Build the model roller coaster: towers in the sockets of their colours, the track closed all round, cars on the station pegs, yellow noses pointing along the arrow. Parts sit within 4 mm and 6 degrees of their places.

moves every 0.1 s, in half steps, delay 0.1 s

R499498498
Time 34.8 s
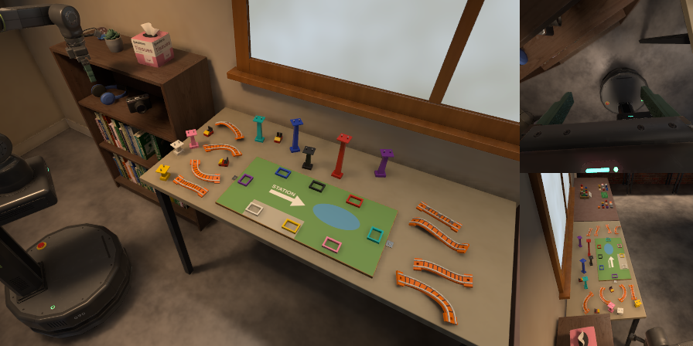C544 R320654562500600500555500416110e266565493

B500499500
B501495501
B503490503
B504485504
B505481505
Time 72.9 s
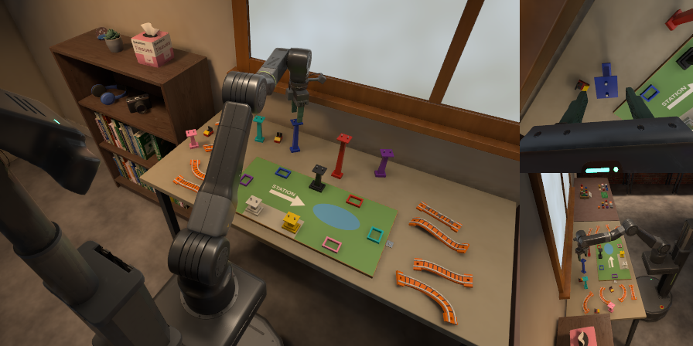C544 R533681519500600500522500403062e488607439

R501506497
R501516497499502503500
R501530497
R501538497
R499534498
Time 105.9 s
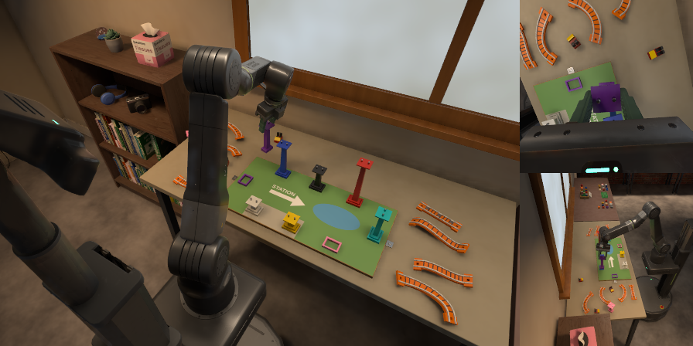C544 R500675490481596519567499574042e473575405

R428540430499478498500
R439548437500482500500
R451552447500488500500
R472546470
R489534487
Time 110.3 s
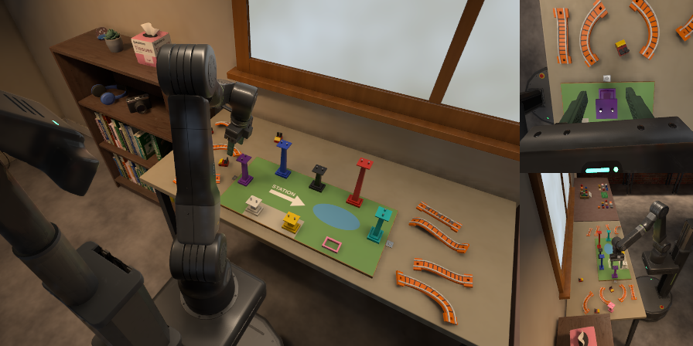C544 R471685478479597510544500590062e463571400

R417484560497468491500
R419494563497466491500
R425508568499466492500
R430520572499468492500
R433526573498468490500
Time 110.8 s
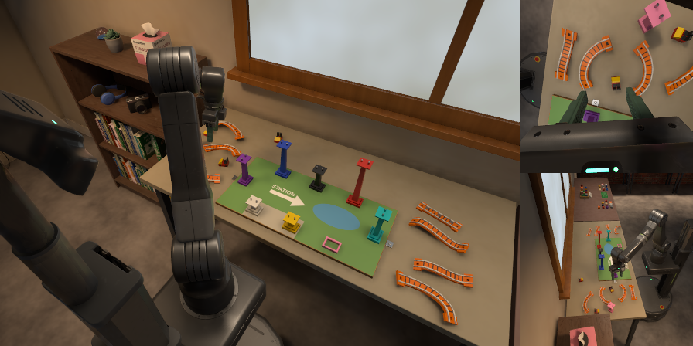C544 R450683495486599501515501599062e453578412

R434528575500468489500
R435530574503466490500
R438532576503468490500
R440532575503468490500
R441534572504470492500
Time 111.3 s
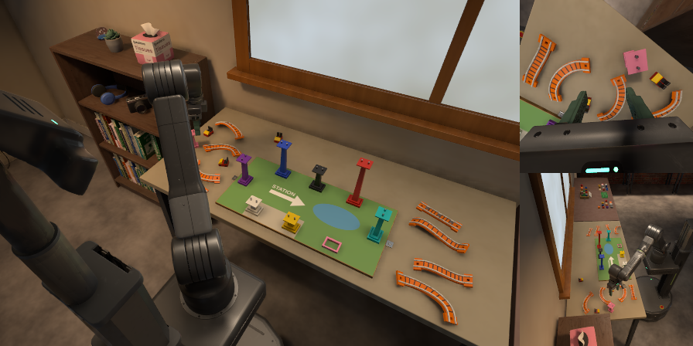C544 R434691515495600499487501599062e441594431

R452528560502480495500
R465522545501490497500
R481516524
R492514507
R497508499
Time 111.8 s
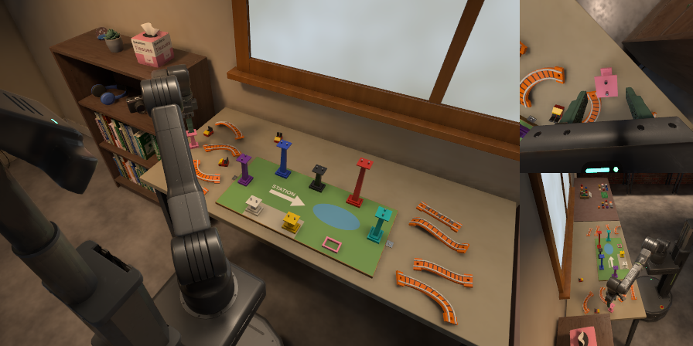C544 R422699530500600499471501596062e433610442

hold
R501498497
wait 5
R501496496
hold
R501498497
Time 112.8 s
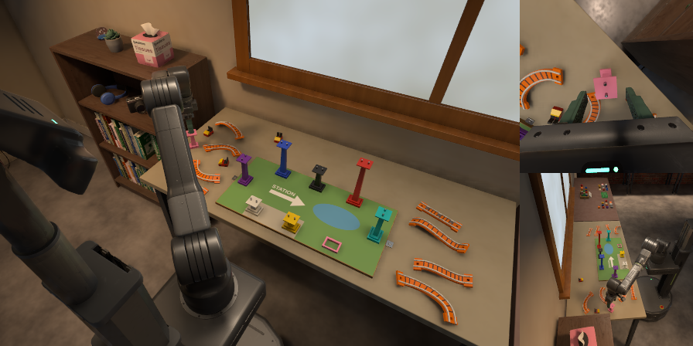C544 R422700530500600499471501596062e432611443

hold
R501502497
R501510496502500499500
R501524496
R501536497
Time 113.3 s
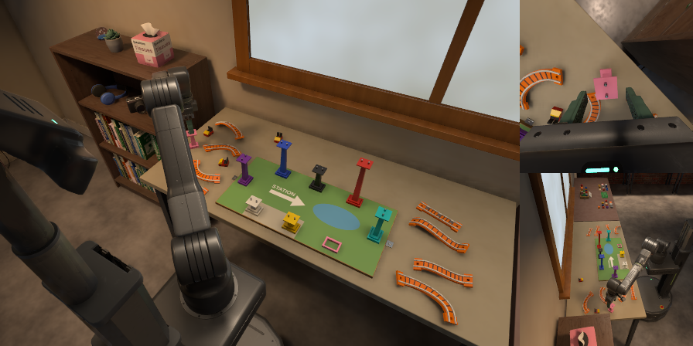C544 R422701529500600500471501596062e432611443

R501538497
R501528497
R501516497501500502460
R501506497503500501460
R501502497502500499460
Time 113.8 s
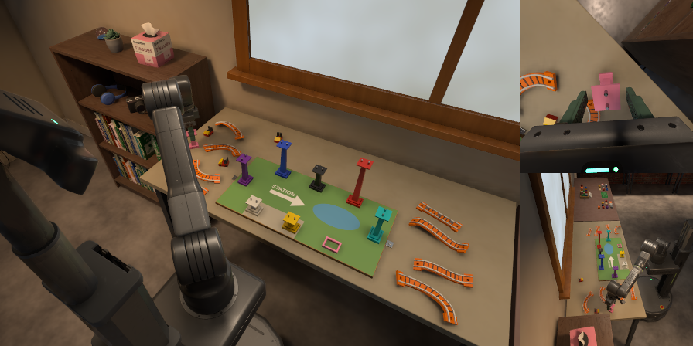C544 R422709529500600500471500596062e432614445

R499498498500500500460
R499498498500500500460
R501498497
hold
hold
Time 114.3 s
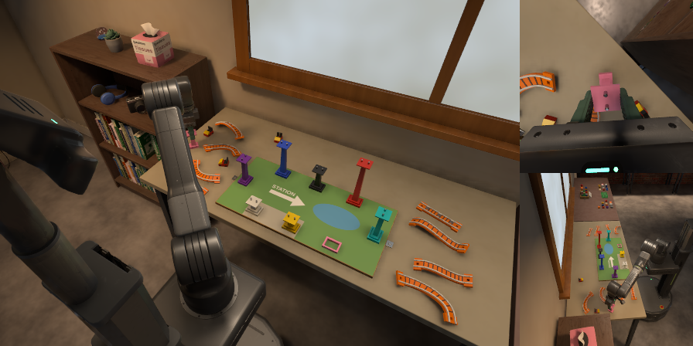C544 R422710529500600501471500596040e432613444

hold
R501484497
R502468495
R510442486
R523424475
R538418459500502500500
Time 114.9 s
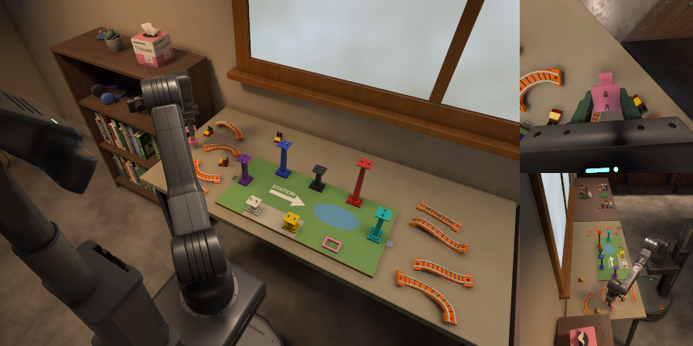C544 R423704528500600501471499596040e433610442

R551424446498504501500
R558432437498506501500
R563440433500510500500
R566448429499514498500
R570452428497516499500
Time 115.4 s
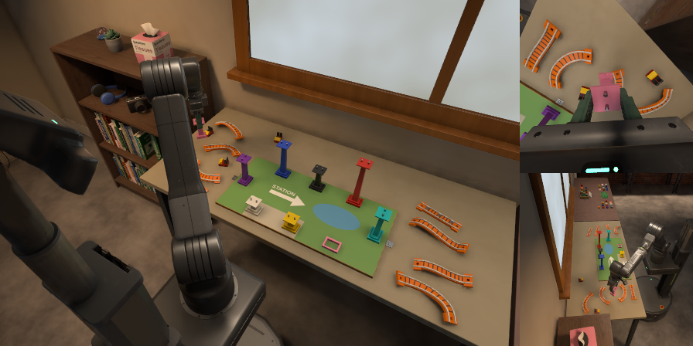C544 R438683512500600501477499597040e441591428

R572456427497516499500
R573460427500516500500
R575464424500514500500
R575468426499516498500
R577472425497516499500
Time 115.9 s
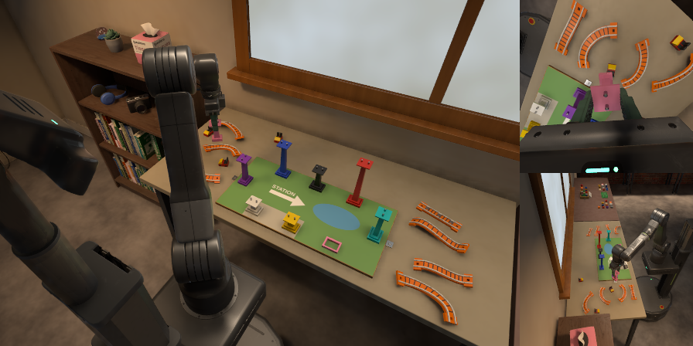C544 R455673495500600500490500600040e452577410

R577476425497516499500
R579480425500516500500
R579484425500516500500
R579488425499516498500
R577492423499516498500
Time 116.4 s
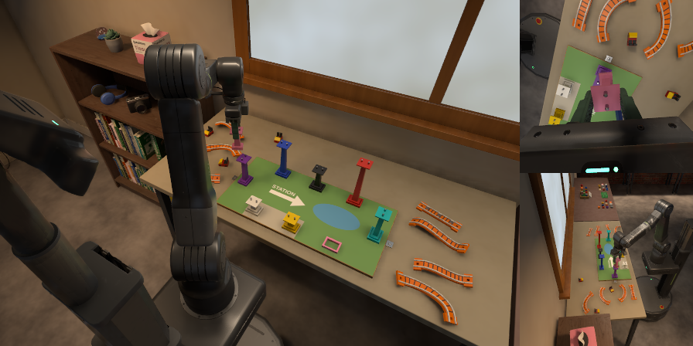C544 R479667473500600500507500600040e460569393

R577498423499514498500
R578502423499514498500
R577506423500516500500
R576510422500516500500
R574514422499516498500
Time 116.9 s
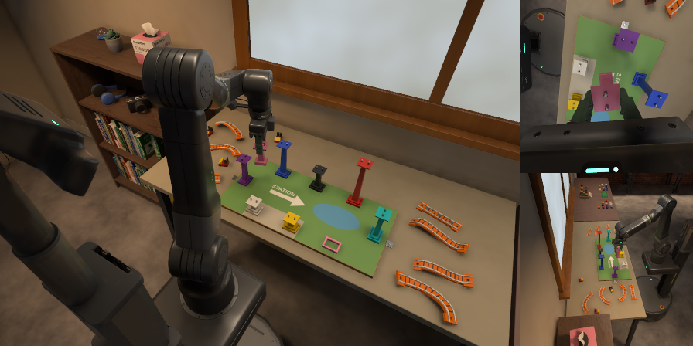C544 R500668452500600500522500598040e464565380

R574516422499516498500
R574520422500516500500
R572522423500516500500
R573526425499516498500
R573526425499516498500
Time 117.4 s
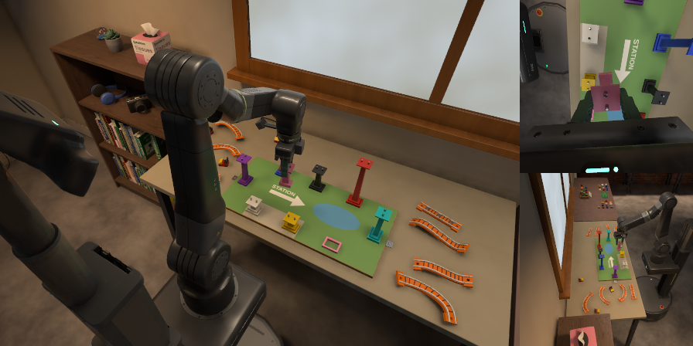C544 R519673431500600500536500593040e468564373

R573530425499516498500
R571532425499514498500
R571536425497514499500
R570538428500512500500
R568546431500508500500
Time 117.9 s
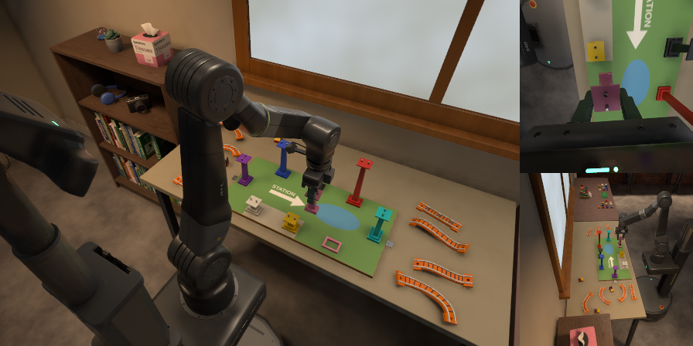C544 R539682410500600500549500587040e476565373

R565554434499506498500
R555562446
R541566460
R522556477
R508538493
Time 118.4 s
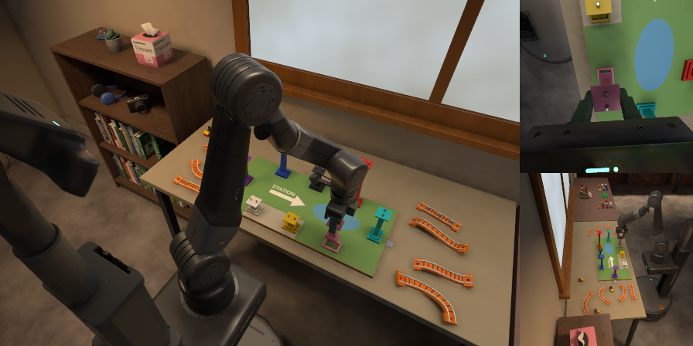C544 R552696396500600500552500585040e492570378

R500516500
hold
hold
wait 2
R496500501
R494500502
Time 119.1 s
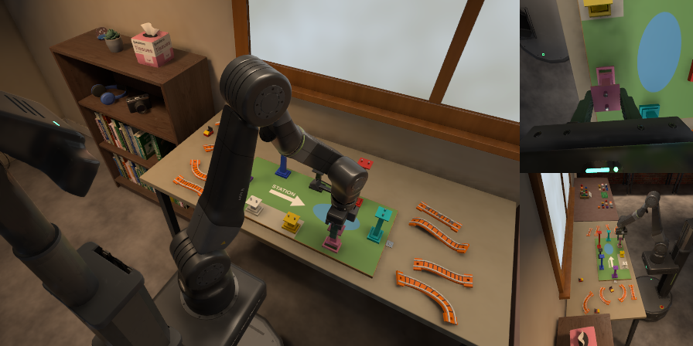C544 R553701396500600500552500585040e496571379

R496500501
hold
hold
R498502501
R498508501
R499514498
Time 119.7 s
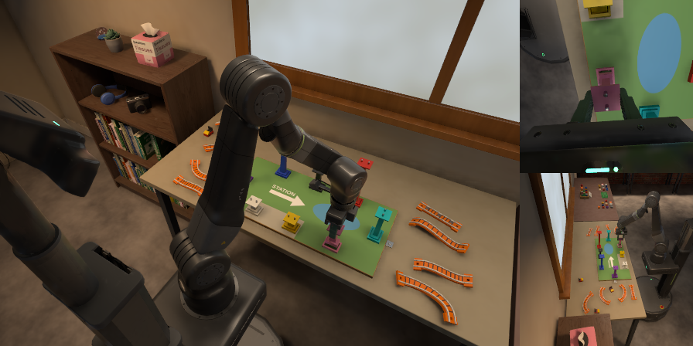C544 R553702396500600500552500585040e496571380

R499516498
R497514499
R498512501
R498516501
R498522501
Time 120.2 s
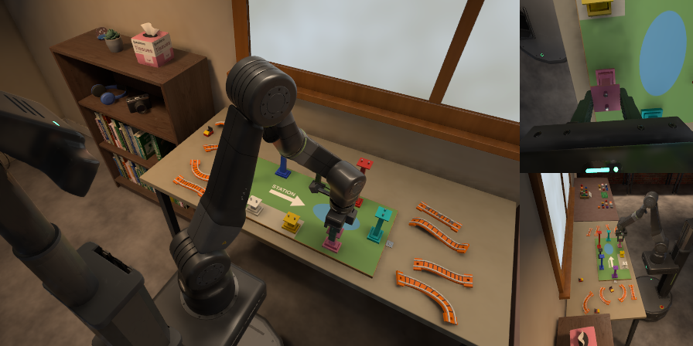C544 R553705396500600500552500585040e499573381

R500526500
R498528501
R498530501
hold
hold
R498516501
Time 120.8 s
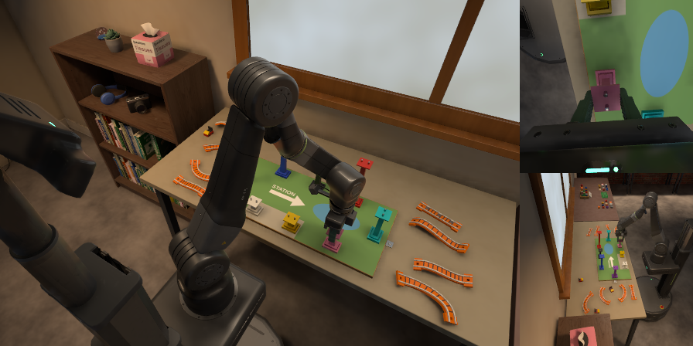C544 R553707396500600500552500586040e500574382

R498502501500500500520
R498500501
hold
hold
hold
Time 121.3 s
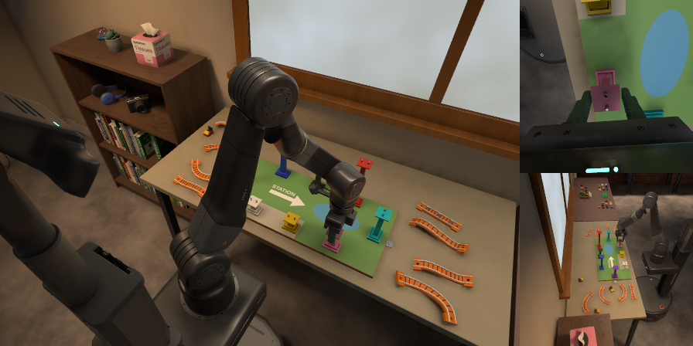C544 R553707396500600500552500586058e500573382

hold
R499496498
R499488498
R497476499
R498458501
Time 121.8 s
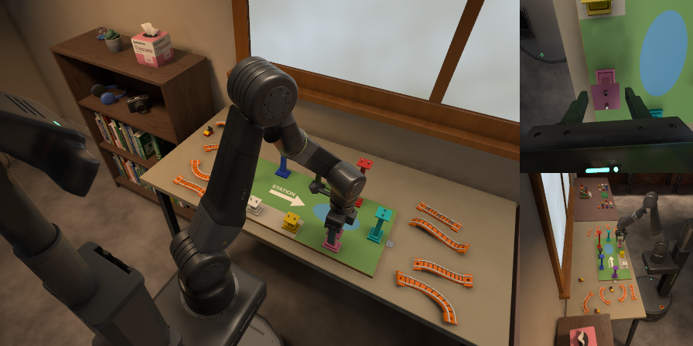C544 R553705396500600500552500586060e499573382

R498448501
R498454501
R497470499
R499486498
hold
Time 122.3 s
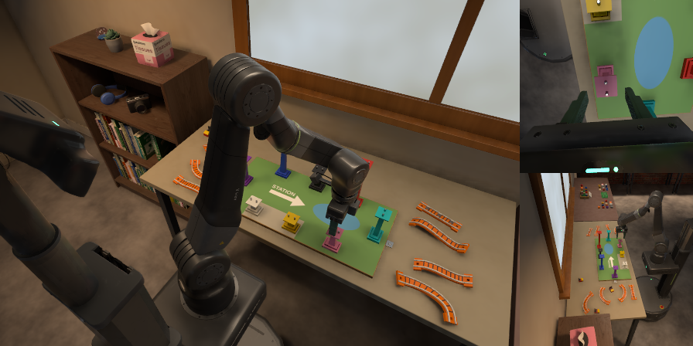C544 R553695396500600500552500586060e492569377

R498498501
hold
B500499500
B500491500
B500477500
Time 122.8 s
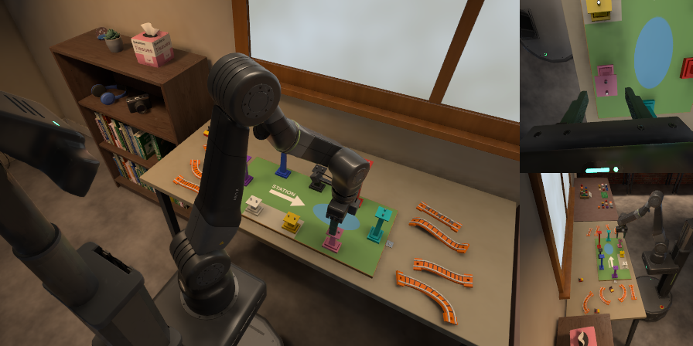C544 R553695396500600500552500586060e491569377

B500462500
R505502496 B500451500
B500445500
B500447501
B500455501
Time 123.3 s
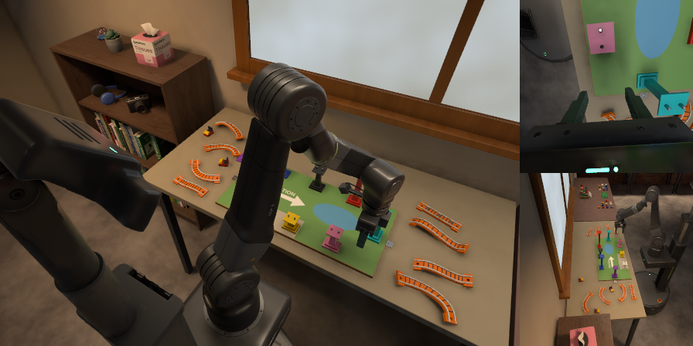C544 R574695383500600500552500586060e509569366

B500467500
B500483500
hold
hold
hold
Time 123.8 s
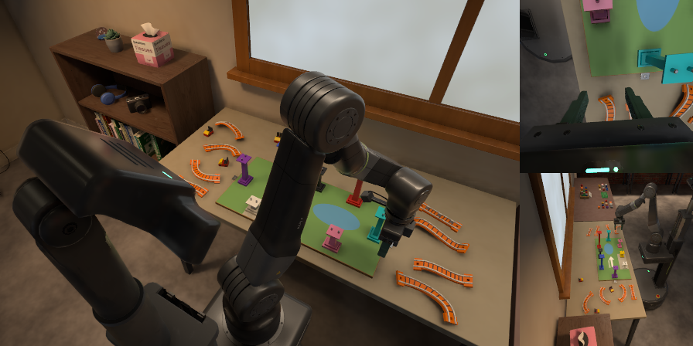C544 R583695378500600500552500586060e522569358

hold
hold
hold
hold
R510502505500500500483
R525504510499502498500
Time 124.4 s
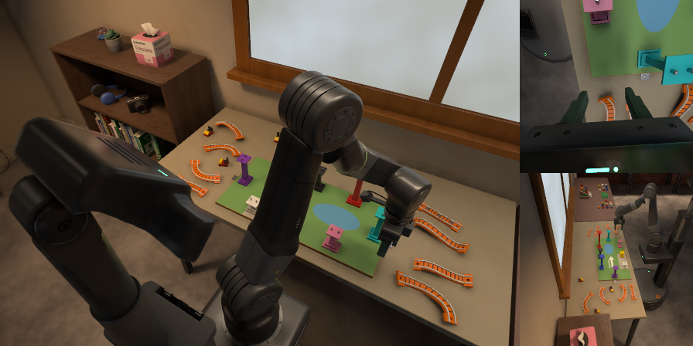C544 R583695378500600500552500586060e522569359

R550512520495504491500
R572518527490508484500
R589524534487510481500
R596526536486512479500
R596526537484512478500
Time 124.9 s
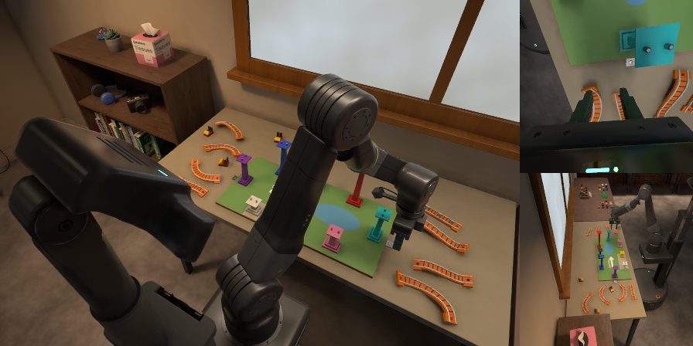C544 R596698382507600495555500583043e532575366

R595524540483512476500
R590524548483512476500
R582524557483512476500
R574524563483512476500
R567524563483512476500
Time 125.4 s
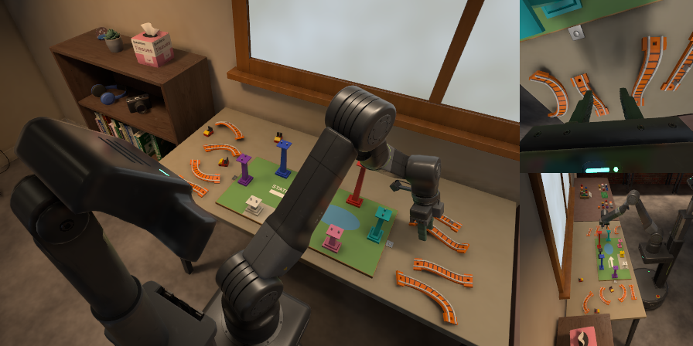C544 R622705394525594478564501576043e547590382

R554520555488508483500
R538516541493504492500
R522512520
R510512505499500498500
R504506499
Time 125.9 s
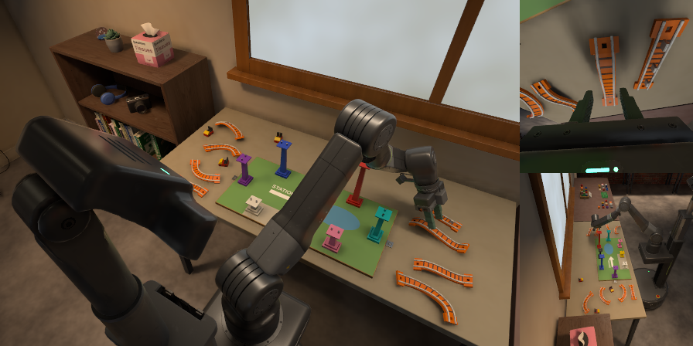C544 R637711408535587464570501571043e555604393

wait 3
R497498499
hold
R497498497
hold
hold
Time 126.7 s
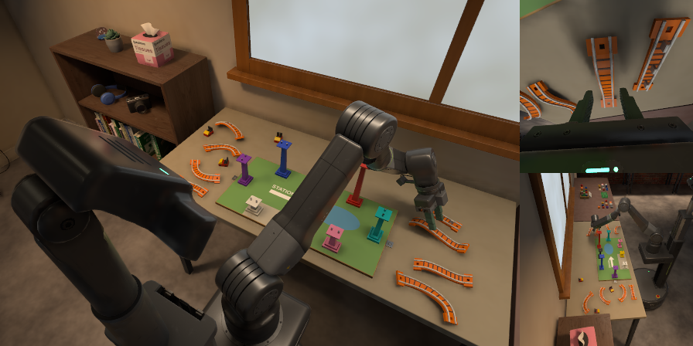C544 R638713408535587465570501571043e555605394

hold
R499502498
R503510497501500497500
R507522491
R510530486
R514534484
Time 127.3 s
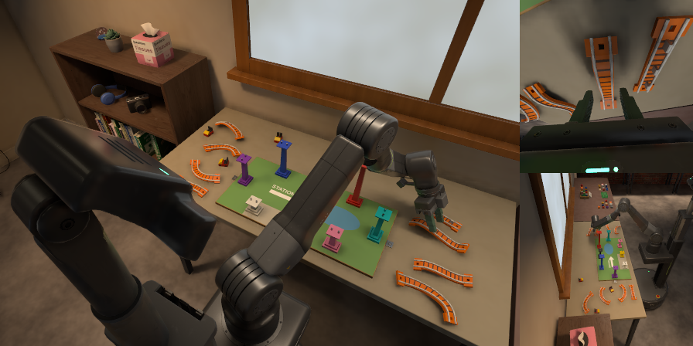C544 R639715407536586465570499571043e557606394

R512534485
R509524488
R505514492500500500460
R503506497500502500460
R499502498500500500460
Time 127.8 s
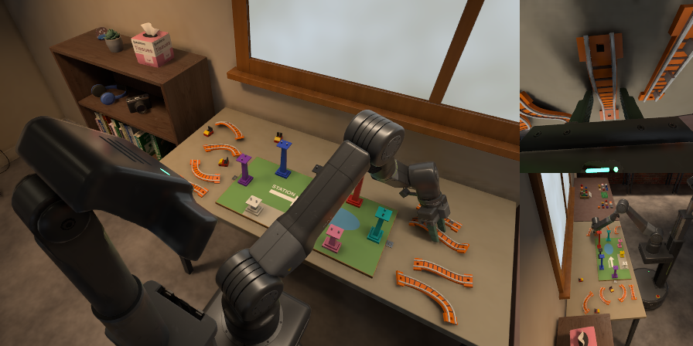C544 R643723404536586465570500571043e561611394

R497500499
hold
hold
hold
hold
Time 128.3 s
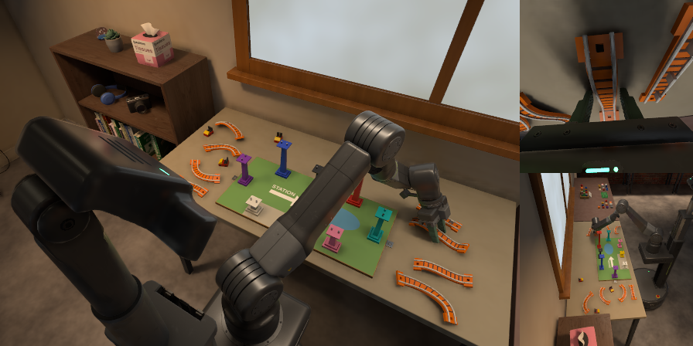C544 R643724404536586465570500571043e561611394

R497498499500500500471
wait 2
R498484501
R496466501500502500500
R487440500503512501500
R477424502503520501500
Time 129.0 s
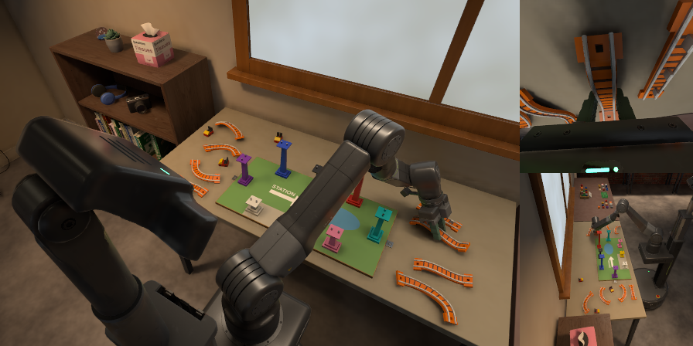C544 R643721404535587465571500571028e560610393

R470428505505530502500
R466442506506536504500
R466450506506538506500
R464454507506538504500
R464456507508538504500
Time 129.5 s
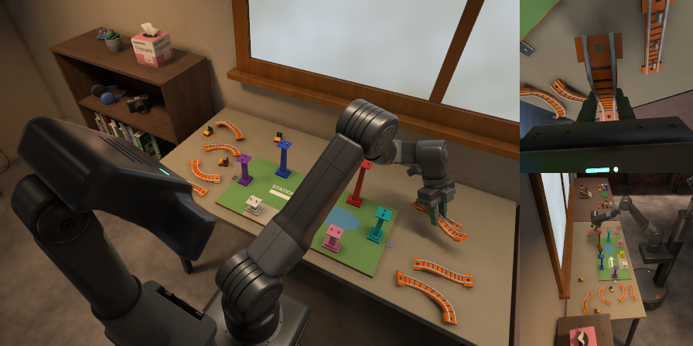C544 R636704405522589461587499549028e554602391

R463458509509538501500
R461458510509538501500
R461460510509538501500
R461462510509538501500
R459462511508536499500
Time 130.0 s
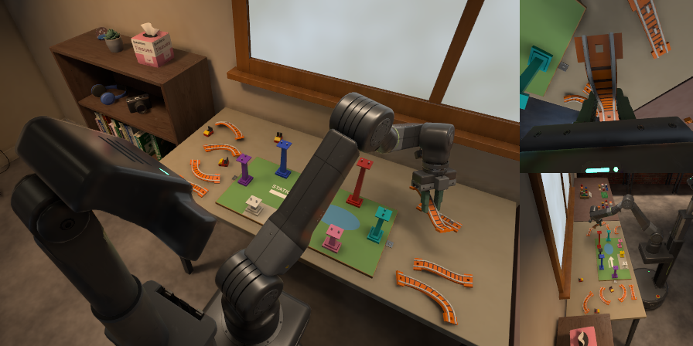C544 R627694408509592462598498518028e550597389

R458464513508536499500
R457464516508538497500
R457466516508538497500
R456466514509538497500
R456470514509536497500
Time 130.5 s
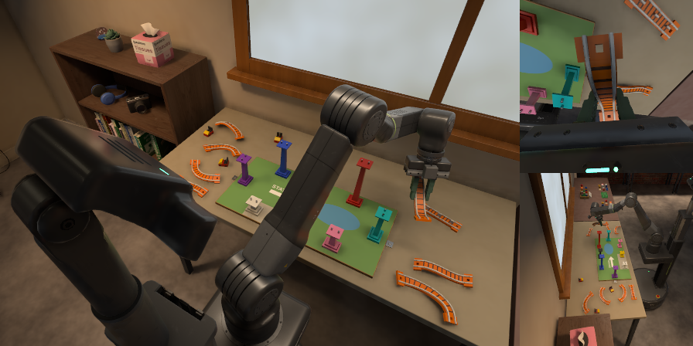C544 R616684411498595468598496483028e544590387

R457470516509536497500
R456470518509538495500
R456472518509538495500
R454474519509536495500
R456476518508536493500
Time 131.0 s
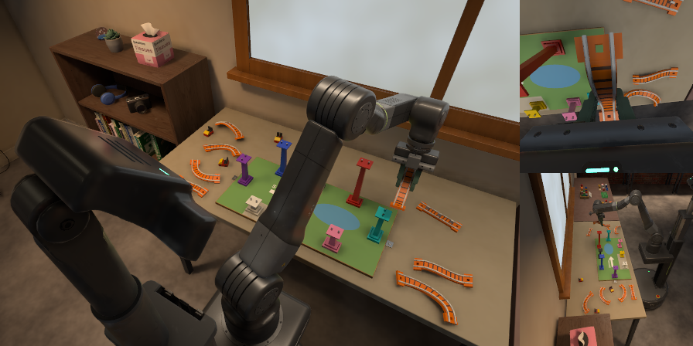C544 R604676417493598479584495446028e536583382

R456476518508536493500
R454476519508538493500
R456478520508538493500
R455480523508536493500
R455480523508536493500
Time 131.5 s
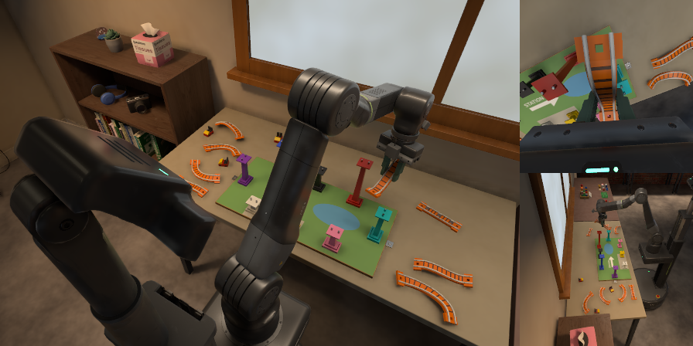C544 R593670421494599488563495422028e526576378

R458480524507536491500
R458482526505538492500
R459484528505538492500
R460486531505538492500
R463486533504536492500
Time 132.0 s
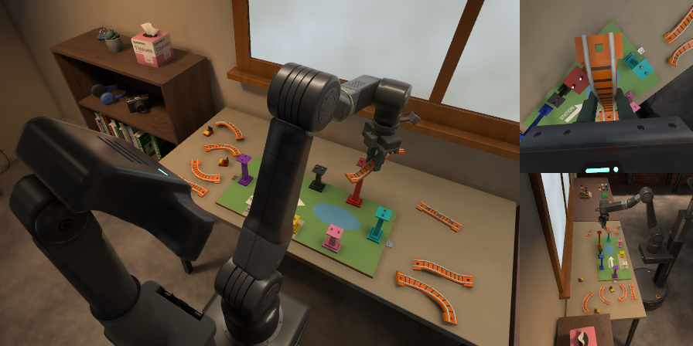C544 R581665429500600496528497404028e517572374

R466488536504536492500
R467492538504538492500
R467496539504538492500
R472500540501538491500
R474510539499538492500
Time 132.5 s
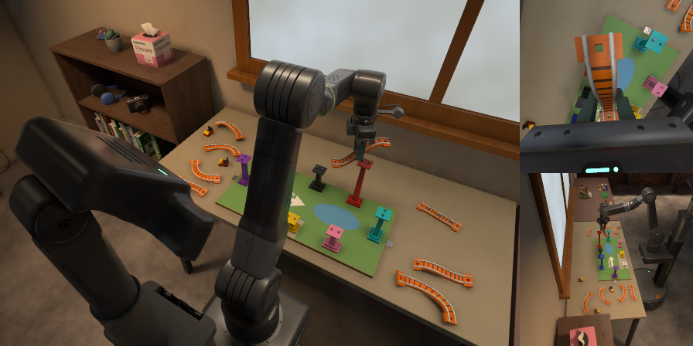C544 R572663440507600498493499400028e511571375

R476518539499538492500
R480530533499536492500
R484542527499536492500
R488558519500534494500
R490568514498528494500
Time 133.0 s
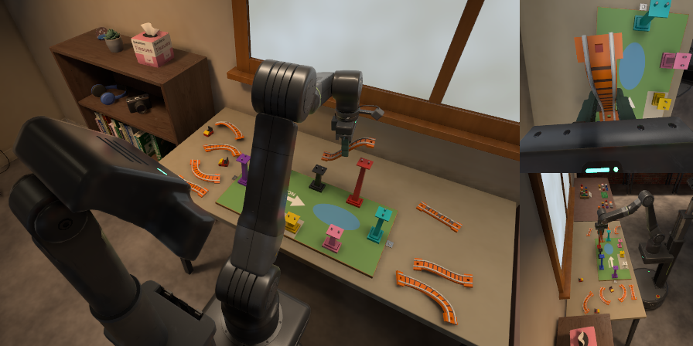C544 R566668449513599494462499407028e510574384

R495560504499516496500
R498540501
R499516498
hold
hold
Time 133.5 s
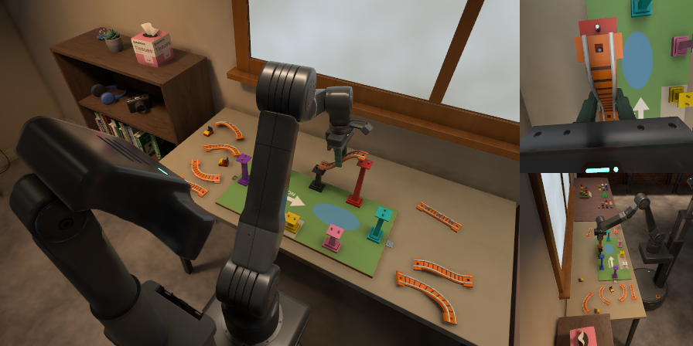C544 R565683452515598491447500415028e511578391

hold
hold
hold
R501500497
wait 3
R499502498
R499508498
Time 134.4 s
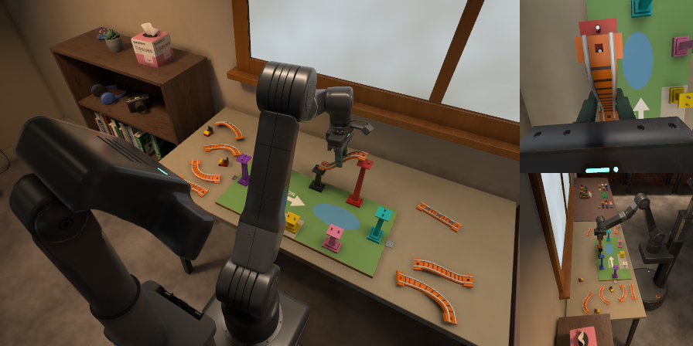C544 R565683452515598491448500415028e512579391

R499514496
R499516496
R499514498
R499512498
R499514498
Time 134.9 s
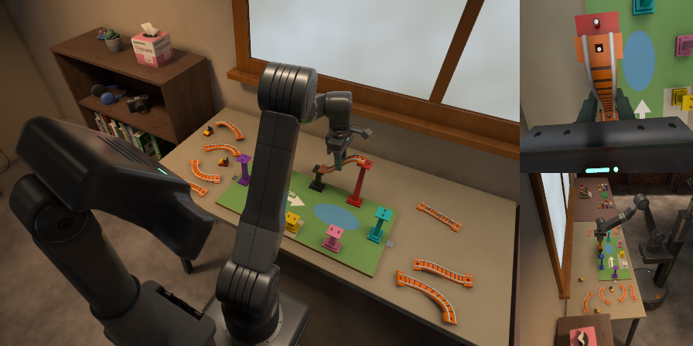C544 R565687451515598491448500415028e512579392

R499518498
R499520498
R501524497501500504500
R501526496
hold
